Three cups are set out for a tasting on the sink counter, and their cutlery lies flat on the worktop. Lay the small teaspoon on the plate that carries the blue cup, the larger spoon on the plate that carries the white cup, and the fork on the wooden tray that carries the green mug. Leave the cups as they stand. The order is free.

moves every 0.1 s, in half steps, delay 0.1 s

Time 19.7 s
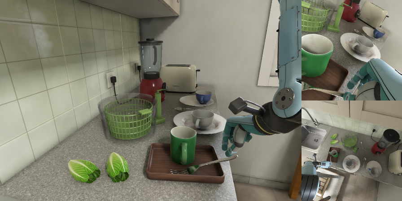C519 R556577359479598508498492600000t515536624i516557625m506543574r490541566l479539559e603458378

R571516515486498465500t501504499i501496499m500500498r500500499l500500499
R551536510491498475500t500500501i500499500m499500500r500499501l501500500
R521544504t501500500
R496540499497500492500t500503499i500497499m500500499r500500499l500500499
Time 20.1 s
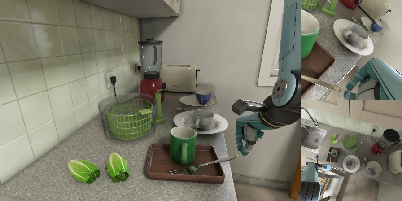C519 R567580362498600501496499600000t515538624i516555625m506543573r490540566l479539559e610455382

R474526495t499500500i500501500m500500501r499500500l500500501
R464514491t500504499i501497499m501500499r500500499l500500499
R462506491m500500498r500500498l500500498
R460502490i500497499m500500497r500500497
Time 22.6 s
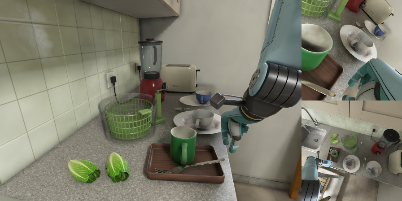C519 R556573363500600500496500600010t515529624i515564625m506543574r490540566l478539559e610455381

R499436620502508516500
R498454636503510517500
R498468644503512520500
R498480647502512521500
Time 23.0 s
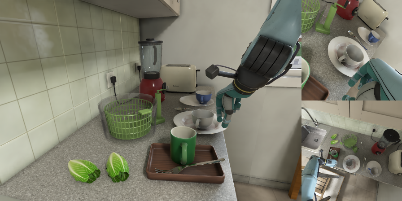C519 R556562380494600500499500600010t515529624i515564625m506543574r490540566l478539559e625447383

R500486649503512523500
R500490649503512523500e558516544
R500494649503512523500
R501500650503512523500
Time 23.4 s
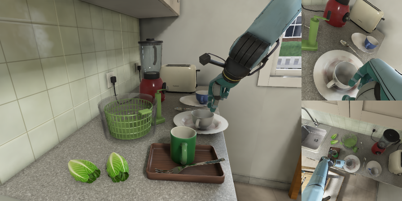C519 R554559403482598502506499600010t515529624i515564625m506543574r490540566l478539559e635447388

R500502649503512523500
R500506649503512523500
R500512649503512523500
R500518646503512523500e529556560
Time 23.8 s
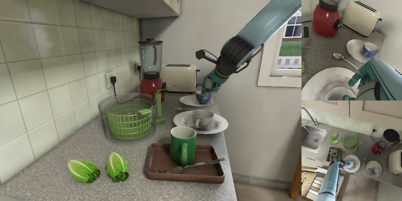C519 R553560427471596505513499599010t515529624i515564625m506543574r490540566l478539559e642452396

R501530644505512521500
R499540637503510520500
R501554624503510517500
R499562606502508513500
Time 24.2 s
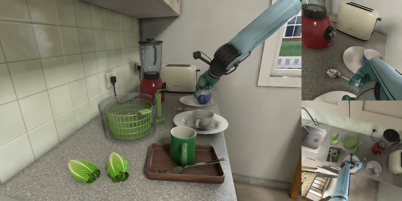C519 R552564451461592508519500598010t515529624i515564625m506543574r490540566l478539559e646461406

R499568579
R499564554502502504500
R499554533
R499538518
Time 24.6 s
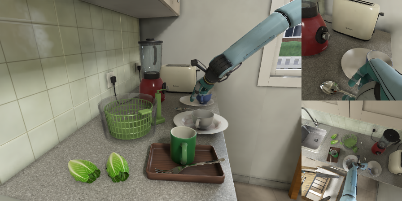C519 R552574465456589510522500598010t515529624i515564625m506543574r490540566l478539559e645473414

R500522508501500501500
R500510503
hold
hold
